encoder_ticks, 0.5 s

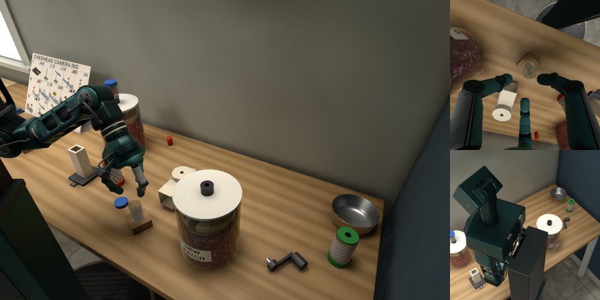R joints 92 -4 124 -25 -87 -145, 22 -308 162, -1 0 -100, 68 73 -1, 50, tips 0 -33 153, 28 16 153, -29 17 153. Torso joints 780. Base. Camera -533 -532 671, 81 -3 -58, -4 -100 0
3093,2003,3457,1761,1053,394,50,0,-33,153,28,16,153,-29,17,153,780,0,0,2048

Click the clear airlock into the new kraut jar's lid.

3087,1959,3401,1760,1141,440,50,0,-34,153,28,17,153,-29,17,153,780,0,0,2048
